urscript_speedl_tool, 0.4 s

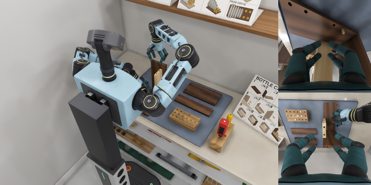R 41 897 1178, 0 100 0, -81 0 59, 50, tips 18 -33 131, 19 33 131, -19 34 131, -19 -33 131. L -41 1188 1197, 53 83 -15, 20 5 98, 18, tips 18 17 131, 19 -17 131, -19 -17 131, -19 16 131. Base. Camera 1291, -6 71 71, 100 8 0

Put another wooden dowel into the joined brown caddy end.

speedl(in_tool([0.000, 0.001, 0.000, 0.00, 0.00, 0.00]), a=5) # right
rq_move(140) # right
set_thumb([0.000, 0.000, 0.000]) # right
set_index([0.000, 0.000, 0.000]) # right
set_middle([0.000, 0.000, 0.000]) # right
set_ring([0.000, 0.000, 0.000]) # right
speedl(in_tool([-0.084, -0.234, 0.017, 0.29, 0.00, 0.10]), a=5) # left
rq_move(214) # left
set_thumb([0.003, -0.001, 0.000]) # left
set_index([0.000, 0.000, 0.000]) # left
set_middle([0.000, 0.000, 0.000]) # left
set_ring([0.000, 0.000, 0.000]) # left
set_base([0.000, 0.000, 0.000])
